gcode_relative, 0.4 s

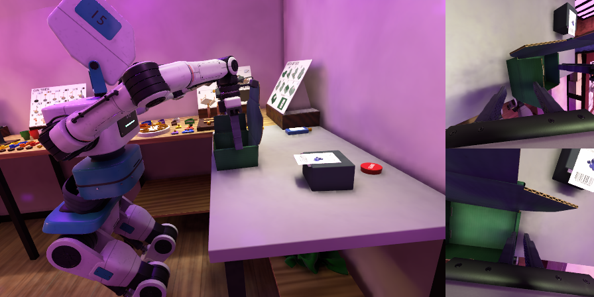R 537 -110 913, 7 -5 -100, 0 -100 5, 20. L 527 164 945, 0 -57 -82, 0 -82 57, 71. Base. Camera 466 -877 1170, 2 95 -32, 99 -5 -10

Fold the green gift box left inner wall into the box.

T1 G91 G1 X0.0 Y0.0 Z0.0 A0.0 B0.0 C0.0 S20.3
T2 G91 G1 X-0.2 Y-29.9 Z-26.7 A0.0 B0.0 C0.0 S71.1
